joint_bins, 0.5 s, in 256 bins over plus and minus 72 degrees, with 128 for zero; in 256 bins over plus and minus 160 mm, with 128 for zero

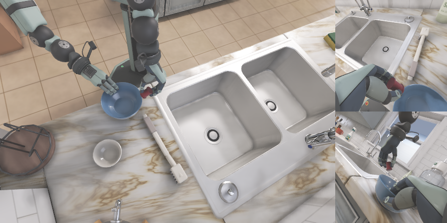R joints 108 6 34 94 -32 4 -57, 480 140 958, -3 57 -82, 42 75 51, 0, tips 12 33 104, 17 45 105, 3 43 106, -10 43 102. L joints 150 24 23 118 49 -17 100, 484 270 1019, 47 -33 -82, 26 -84 48, 21, tips 13 -22 104, 17 -56 105, 5 -54 106, -10 -63 102. Torso joints 743. Camera 748 376 1528, -40 -3 -92, -31 95 10

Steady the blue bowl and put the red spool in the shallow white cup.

128 128 128 128 128 128 128 0 128 128 128 128 128 128 128 128 128 128 128 128 128 128 128 128 128 128 128 55 127 129 128 129 128 128 127 128 128 128 128 128 128
